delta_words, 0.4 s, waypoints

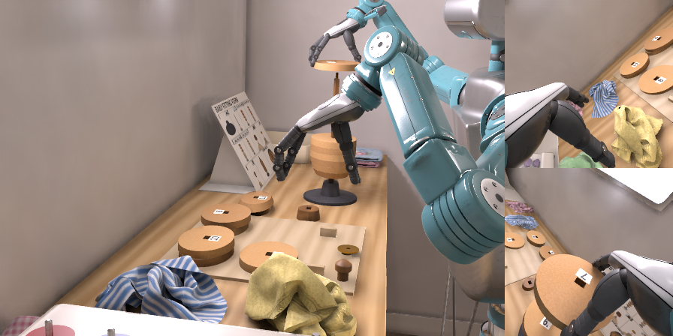R 242 111 1740, -2 98 -19, -99 -5 -14, 96, tips 16 -20 119, 21 115 120, 4 111 122. L 113 237 939, 0 100 0, 98 0 -22, 96, tips 15 12 123, 21 -106 124, 4 -106 125. Base. Camera 1289, 1 24 97, 100 -2 0

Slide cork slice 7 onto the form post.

R down 10 tipnear 3t500518504i498486505m501494501 L right 0
